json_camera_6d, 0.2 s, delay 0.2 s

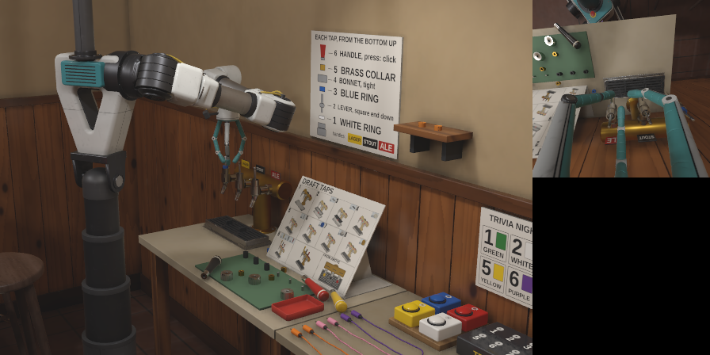R -130 -59 2508, 0 96 26, 4 -26 96, 29, tips 0 -20 200, 18 10 200, -18 11 200. Base. Camera 882, 0 -97 -25
{"arm": {"position": [-0.130, -0.059, 2.508], "rotation": [-0.999, -0.008, 0.044, 0.044, -0.263, 0.964], "gripper": 0.029, "thumb": [0.000, -0.020, 0.200], "index": [0.018, 0.010, 0.200], "middle": [-0.018, 0.011, 0.200]}, "base": [0.000, 0.000, 0.000]}

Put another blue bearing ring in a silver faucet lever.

{"arm": {"position": [-0.089, 0.018, 2.448], "rotation": [-0.993, -0.032, 0.111, 0.115, -0.246, 0.962], "gripper": 0.029, "thumb": [0.000, -0.021, 0.200], "index": [0.018, 0.010, 0.200], "middle": [-0.018, 0.010, 0.200]}, "base": [0.000, 0.000, 0.000]}
